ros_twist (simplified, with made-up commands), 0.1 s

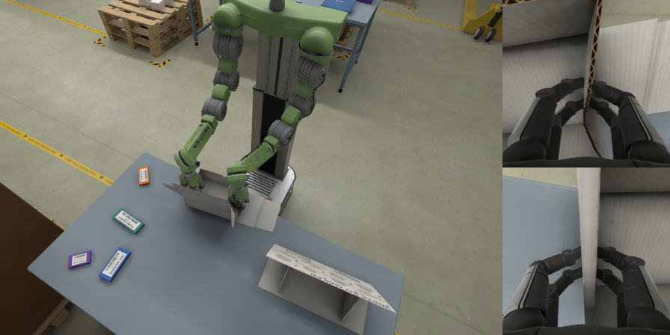R 588 -126 827, 3 0 -100, -16 99 -1, 3, tips 19 -8 141, 18 11 141, -18 11 141, -18 -8 141. L 545 103 822, 0 1 -100, 2 100 1, 0, tips 18 4 145, 18 -8 145, -18 -4 144, -18 9 146. Base. Camera 1080 416 1959, -54 -25 -80, -46 89 2

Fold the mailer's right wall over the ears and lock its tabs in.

right_twist: {linear: {x: 0.000, y: -0.007, z: 0.008}, angular: {x: 0.00, y: 0.00, z: 0.00}}
right_gripper: {position: 0.000}
right_thumb: {thumb_x: 0.000, thumb_y: 0.000, thumb_z: 0.000}
right_index: {index_x: 0.000, index_y: 0.000, index_z: 0.000}
right_middle: {middle_x: 0.000, middle_y: 0.000, middle_z: 0.000}
right_ring: {ring_x: 0.000, ring_y: 0.000, ring_z: 0.000}
left_twist: {linear: {x: 0.000, y: 0.000, z: 0.000}, angular: {x: 0.00, y: 0.00, z: 0.00}}
left_gripper: {position: 0.000}
left_thumb: {thumb_x: 0.000, thumb_y: 0.000, thumb_z: 0.000}
left_index: {index_x: 0.000, index_y: 0.000, index_z: 0.000}
left_middle: {middle_x: 0.000, middle_y: 0.000, middle_z: 0.000}
left_ring: {ring_x: 0.000, ring_y: 0.000, ring_z: 0.000}
cmd_vel: {linear: {x: 0.000, y: 0.000}, angular: {z: 0.00}}
